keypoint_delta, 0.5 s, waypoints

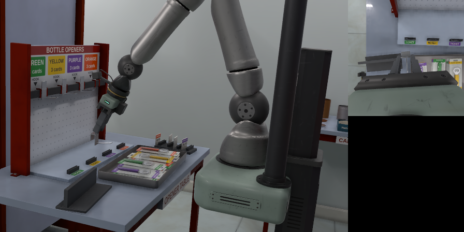R -217 317 1324, -41 91 10, 22 -1 98, 25. Base. Camera 1279, 1 19 98, 100 -7 0

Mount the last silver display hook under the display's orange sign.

R484436669506500528497500479 B500500500
